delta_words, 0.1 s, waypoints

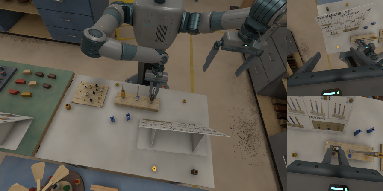R 113 814 493, -6 92 -39, -99 0 14, 21. L 361 469 424, 0 100 0, -99 0 15, 128. Base. Camera 1756, 6 85 52, 100 -7 0

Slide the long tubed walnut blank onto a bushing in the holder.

R down 1 cw 1 open 15 L right 0 tipaway 0 B500500500
